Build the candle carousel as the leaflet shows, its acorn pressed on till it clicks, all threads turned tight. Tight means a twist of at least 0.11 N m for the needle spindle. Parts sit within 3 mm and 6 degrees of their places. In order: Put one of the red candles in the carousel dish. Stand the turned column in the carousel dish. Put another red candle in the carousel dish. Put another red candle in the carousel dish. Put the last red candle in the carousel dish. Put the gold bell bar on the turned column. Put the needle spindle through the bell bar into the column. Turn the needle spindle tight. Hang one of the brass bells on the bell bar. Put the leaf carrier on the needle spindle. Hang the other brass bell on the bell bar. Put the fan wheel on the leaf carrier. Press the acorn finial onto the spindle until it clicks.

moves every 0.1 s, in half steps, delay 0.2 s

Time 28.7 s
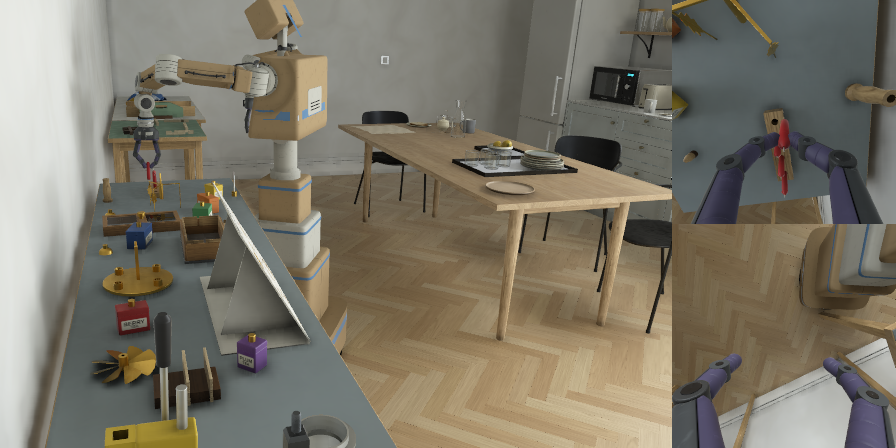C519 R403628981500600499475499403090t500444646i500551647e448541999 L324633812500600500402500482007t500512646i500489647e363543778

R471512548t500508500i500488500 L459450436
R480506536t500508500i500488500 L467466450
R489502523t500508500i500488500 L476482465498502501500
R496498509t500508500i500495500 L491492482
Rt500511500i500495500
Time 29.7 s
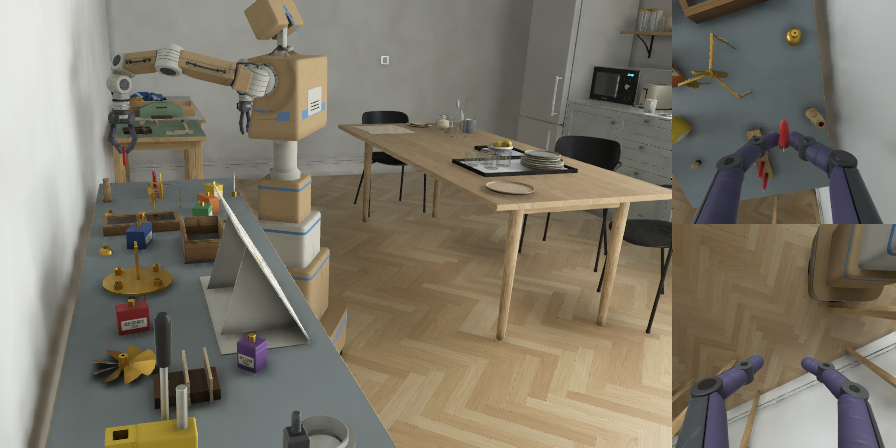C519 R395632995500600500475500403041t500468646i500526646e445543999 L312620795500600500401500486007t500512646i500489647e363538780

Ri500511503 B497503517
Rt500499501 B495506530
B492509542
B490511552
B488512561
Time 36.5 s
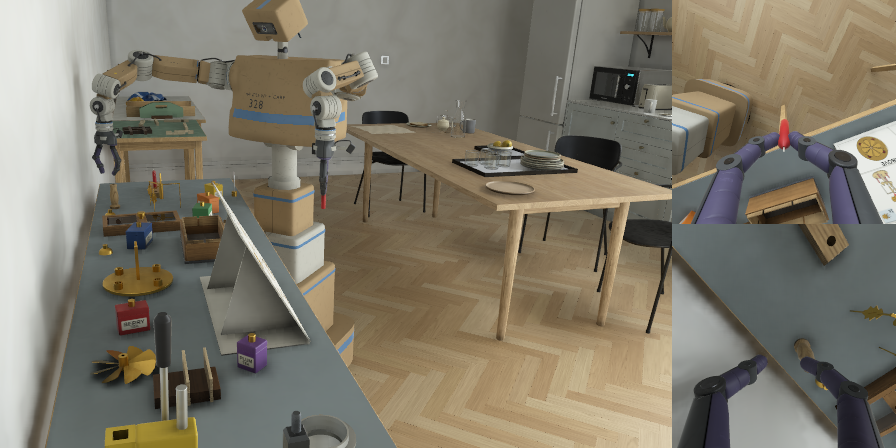C519 R299638788500600500592500461037t500473646i500527647e321547834 L496620674500600500494500400007t500512646i500489647e521538722

R518516478500494500500
R507512493
hold
hold
hold
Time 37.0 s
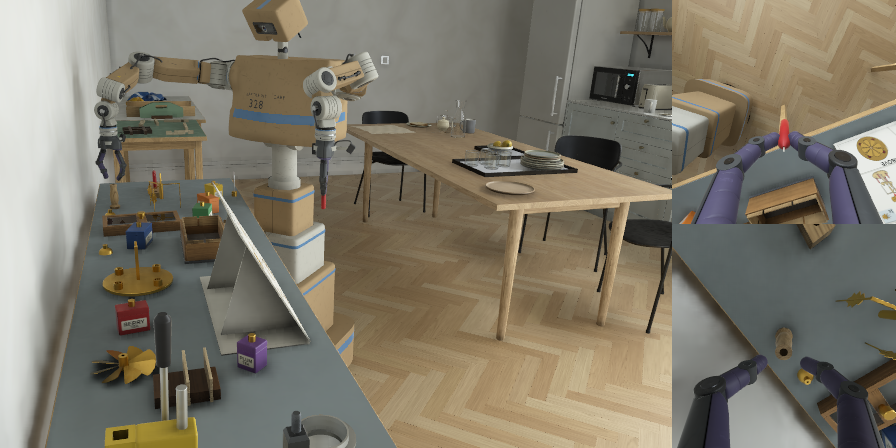C519 R305641780500600501594500466037t500473646i500527647e324548826 L496620674500600500493500400007t500512646i500489647e521538722

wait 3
R503510503
R503522503
R503532503
R503536503
R503532503
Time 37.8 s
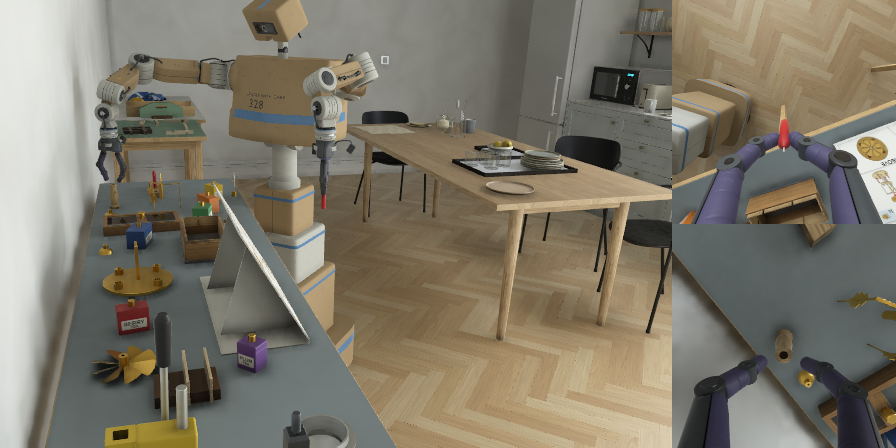C519 R305643780500600500594500466037t500473646i500527647e324550825 L496620674500600500494500400007t500512646i500489647e521538722

R501524501
R501512501
hold
hold
Rt500505500i500495500
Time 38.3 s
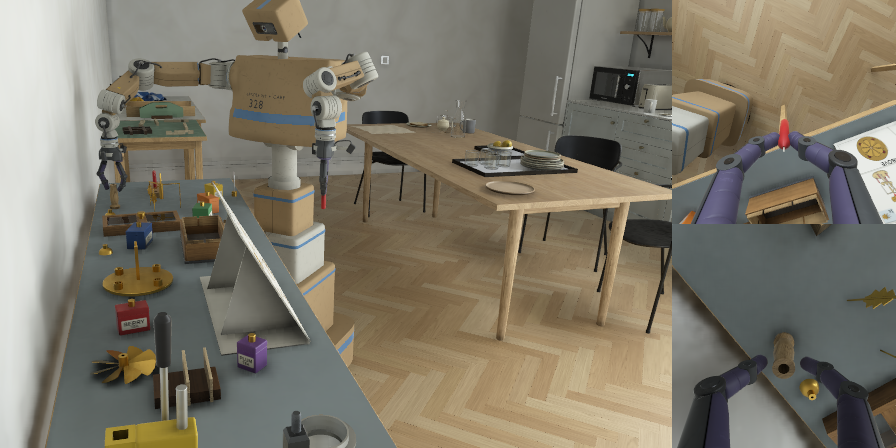C519 R305651780500600500594500466037t500473646i500527647e325554824 L496620674500600500494500400007t500512646i500489647e521538722

hold
Rt500505500i500495500
Rt500505500i500495500
Rt500505500i500495500
Rt500505500i500495500
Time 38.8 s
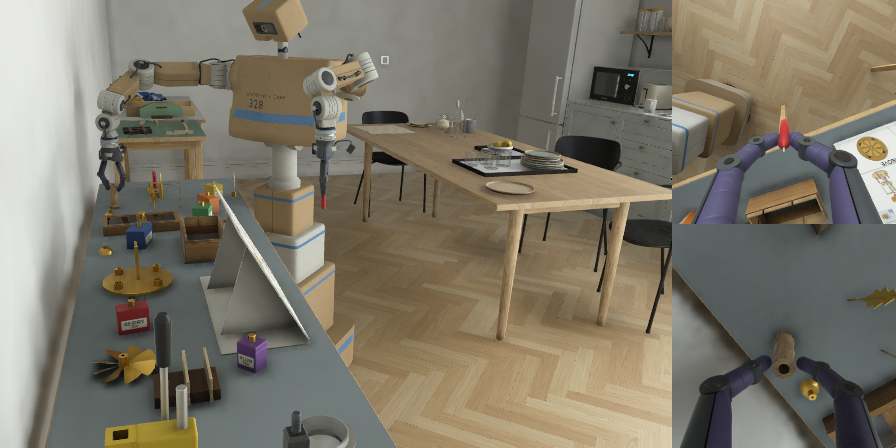C519 R305651780500600500594500466026t500479646i500521647e324554824 L496620674500600500494500400007t500512646i500489647e521538722

Rt500505500i500495500
Rt500504499i500494498
R503498503t500511495i500483493
Rt500517492i500473487
Rt500519491i500472486
Rt500519491i500471486
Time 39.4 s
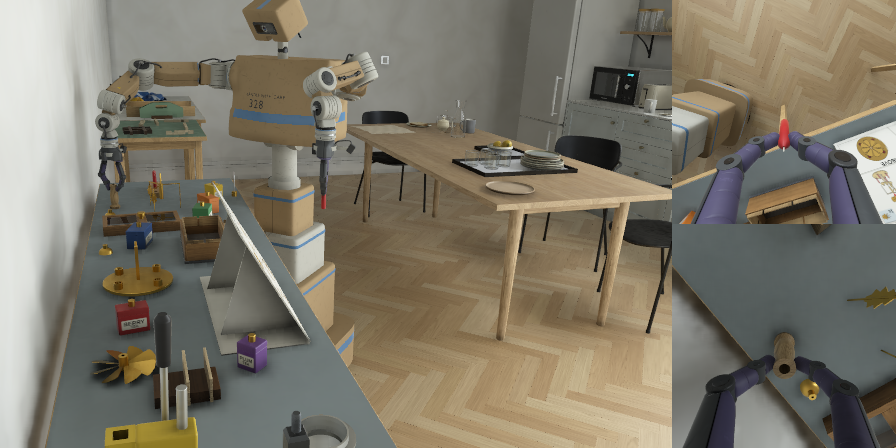C519 R305651780500600500594500466018t500483646i500518647e324554824 L496620674500600500494500400007t500512646i500489647e521538722

hold
hold
R503478503
R506458503
R515434505500494500500
R527420508500488500500
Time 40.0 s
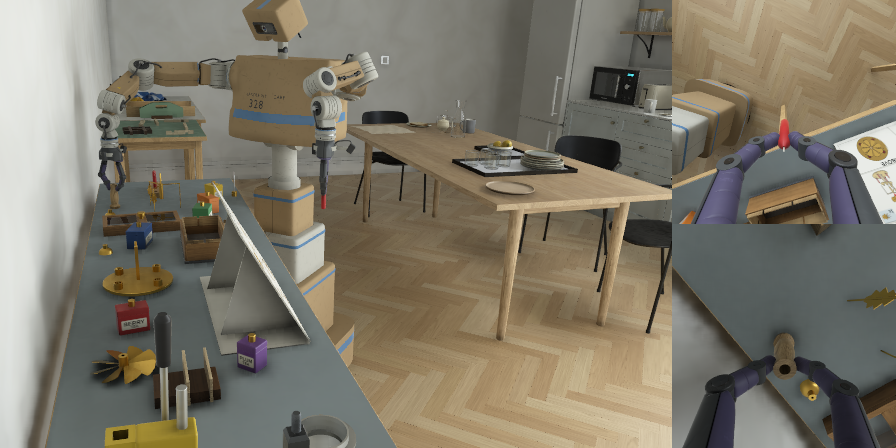C519 R305650780500600500594500466017t500484645i500517646e324554824 L496620674500600500494500400007t500512646i500489647e521538722

R539410510500484500500
R548408510500480500500
R548420510501482499500
R545434510501486499500e508456506
R538454508501490499500e510460502
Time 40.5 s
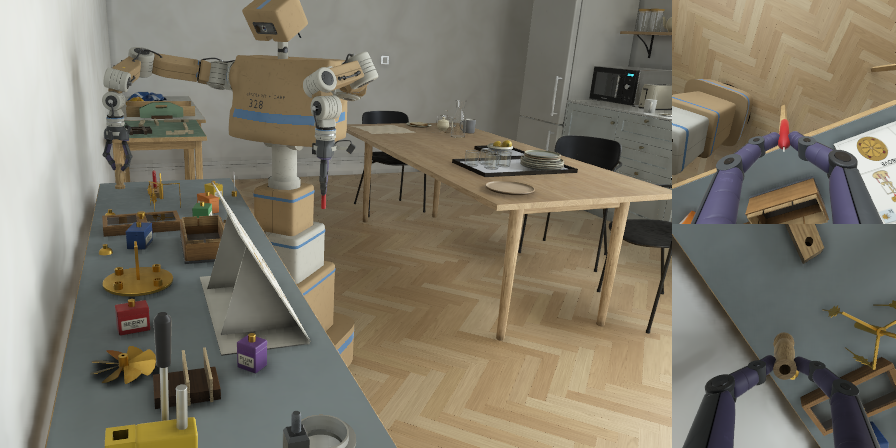C519 R313628781499600499598501478017t500484645i500517646e323541833 L496620674500600500494500400007t500512646i500489647e521538722

R529472508501494499500e507474499
R517486506
hold
hold
hold
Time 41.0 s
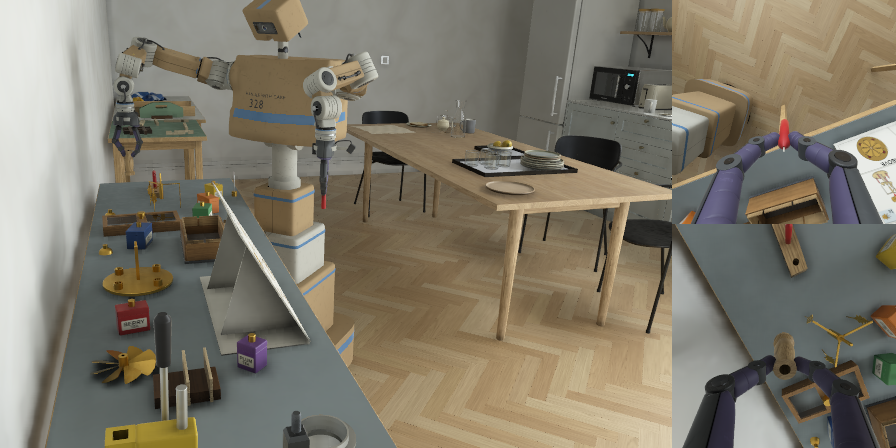C519 R320620783499600500599501484017t500484645i500517646e324535835 L496620674500600500494500400007t500512646i500489647e521538722

B501502500
B503506501
B506512501
B509519501
B511526502
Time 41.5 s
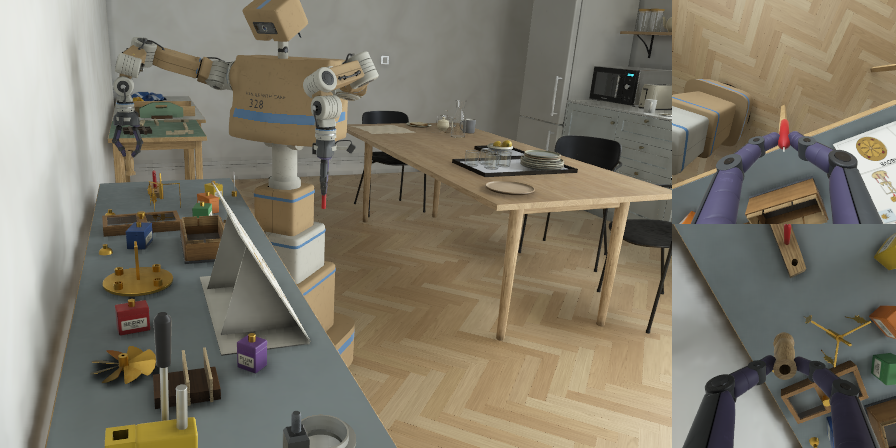C519 R321620782500600500599500484017t500484645i500517646e324535834 L497620674500600500494500400007t500512646i500489647e522538721

B515533503
B518538503
B520543503
R501498501 B522549503
B524553503
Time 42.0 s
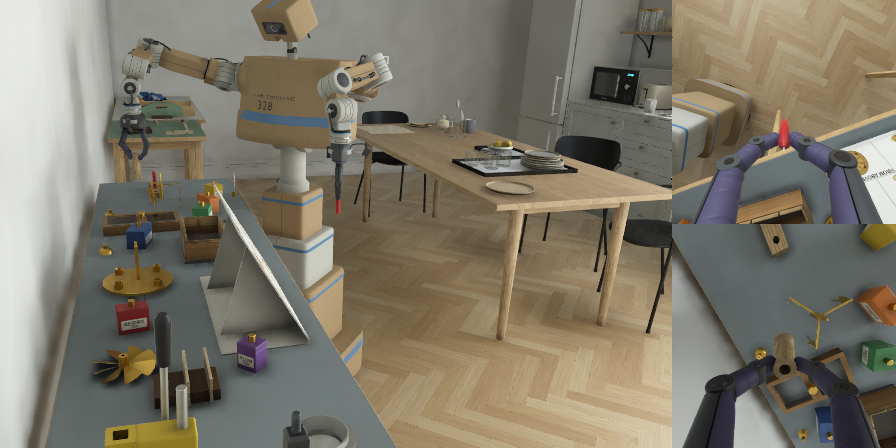C519 R331620769500600500599500485017t500484645i500517646e335535820 L508620662500600500494500400007t500512646i500489647e533538709

B526557504
B528561504
B529564504
B530566505
B532569505
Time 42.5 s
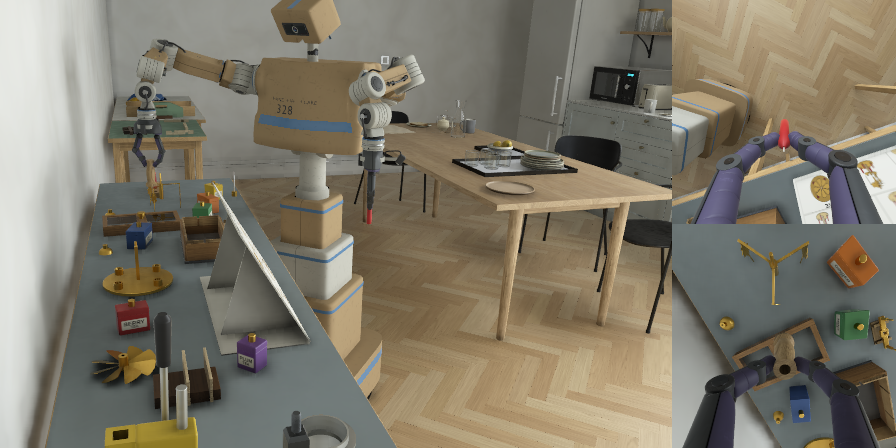C519 R352620743500600500599500486017t500484645i500517646e355535794 L530620638500600500496500400007t500512646i500489647e554538686

B532569505
B531569505
B531569505
B530567504
B530565504
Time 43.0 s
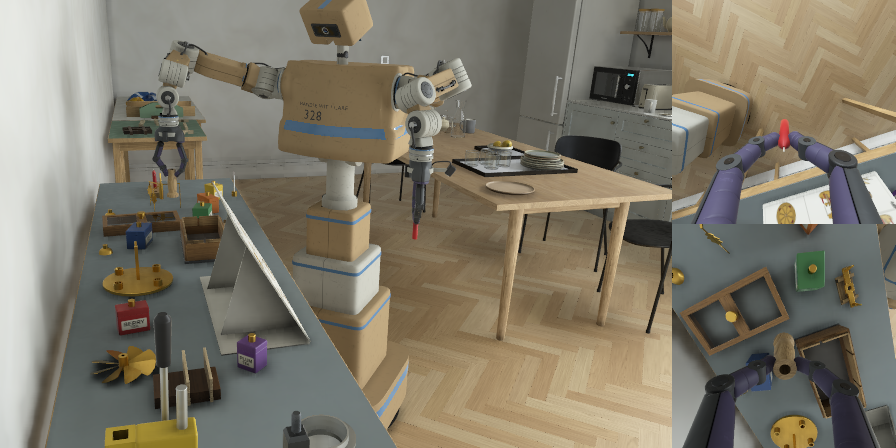C519 R378620711500600500599500488017t500484645i500517646e380535763 L558620610500600500497500400007t500512646i500489647e582538658

B528562504
B527559504
B525554504
B523550504
B520545503
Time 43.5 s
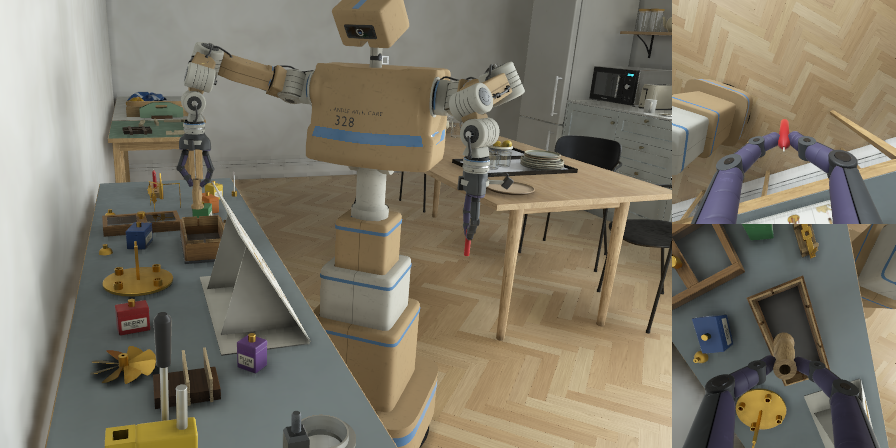C519 R404620682500600500599500490017t500484645i500517646e404535734 L585620583500600500499500400007t500512646i500489647e608538632

B518540503
B515533502
B513528502
B510521502
B507515501
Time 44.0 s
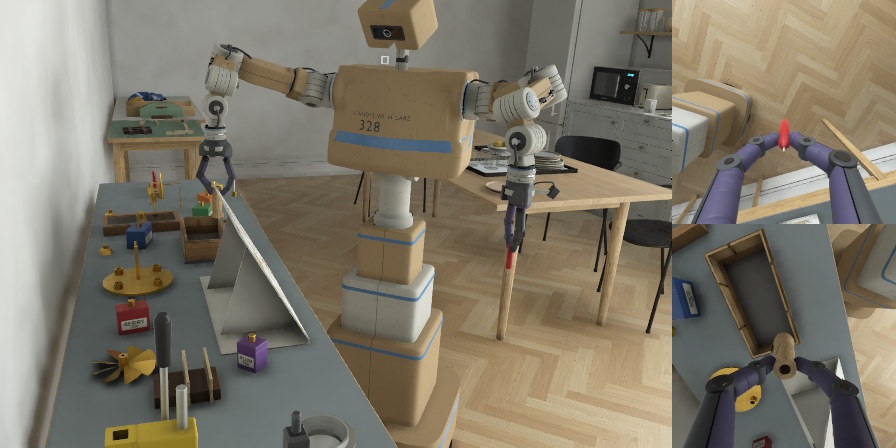C519 R421620662500600500600500491017t500484645i500517646e421535714 L604620565500600500500500400007t500512646i500489647e626538614

B503508500
B502502499
B505500497
B510501494
B515502491
